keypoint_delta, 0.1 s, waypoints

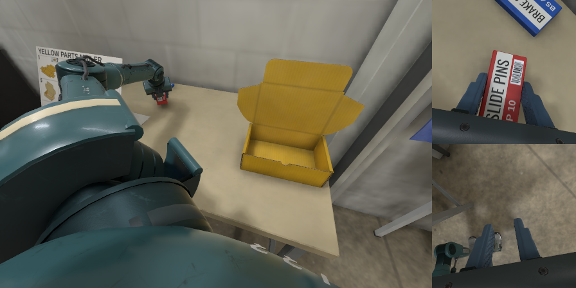R 503 309 -127, 14 98 11, 61 0 -80, 29. L -270 418 771, -17 81 56, 95 -2 32, 48. Base. Head 54 44. Camera 459, 0 69 72, 100 0 0

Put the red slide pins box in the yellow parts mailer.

R500501500 L508481494496499499506499502 B500500500 E499500
